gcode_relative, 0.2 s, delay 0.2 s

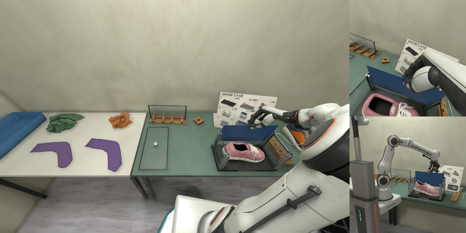R 566 -210 247, 3 37 -93, 99 11 8, 0, tips 20 59 176, 31 76 178, 7 77 177, -14 61 79, -31 60 72. Base. Camera 23 168 763, 72 12 -68, 16 -99 0

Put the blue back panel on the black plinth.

G91 G1 X0.0 Y0.0 Z-22.5 A0.0 B0.0 C0.0 S0.3
